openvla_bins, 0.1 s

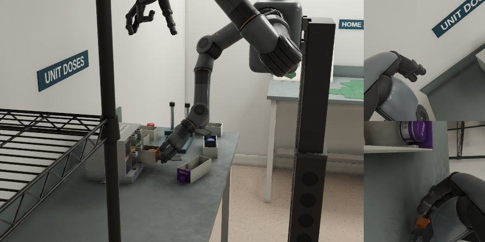R -69 140 1879, -68 64 36, -21 31 -93, 24, tips 17 27 124, 25 66 125, 6 67 125, -13 40 67. L -82 -256 1356, 0 95 31, 98 7 -20, 96, tips 17 13 122, 29 -106 123, 6 -107 125, -13 -40 67. Base. Camera 771, 0 -95 -31

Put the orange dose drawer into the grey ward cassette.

132 124 126 127 129 126 103 128 123 128 129 132 128 128 133 128 128 128 128 128 128 128 128 128 128 255 128 128 128 128 128 128 128 128 128 128 128 128 128 128 128
